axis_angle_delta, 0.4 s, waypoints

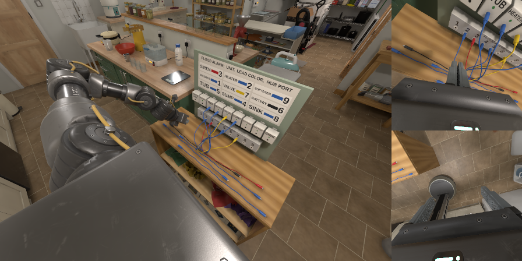R 392 -383 442, 0 0 -100, 0 -100 0, 110. L 458 533 190, 64 7 -77, 28 -95 15, 3. Base. Head 48 47. Camera 104 60 745, 46 51 -73, 74 -67 0

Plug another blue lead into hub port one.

right position: -0.1 0.0 0.0
left position: -2.8 2.5 -7.4; rotation: 0.30 0.06 0.95 18.9; gripper: 0.6
base: 0.0 0.0 0.0
head: -0.2 0.0
